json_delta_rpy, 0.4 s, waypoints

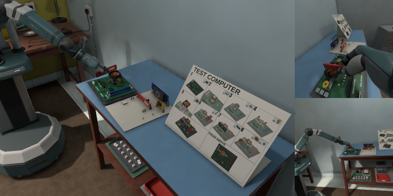R 609 488 115, 5 71 -70, 99 -10 -3, 3, tips 15 37 124, 21 53 126, 4 56 125. Base. Camera 1638 2 735, -64 48 -59, 60 80 0

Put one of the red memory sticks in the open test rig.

{"arm": {"position": {"x": 97.6, "y": 9.3, "z": -21.6}, "rotation": {"roll": 0.2, "pitch": 0.0, "yaw": -4.0}, "grip": 0.00, "thumb": {"thumb_x": 1.5, "thumb_y": 11.2, "thumb_z": -3.8}, "index": {"index_x": -1.1, "index_y": -7.1, "index_z": -2.9}, "middle": {"middle_x": -0.4, "middle_y": -3.6, "middle_z": -1.8}}}
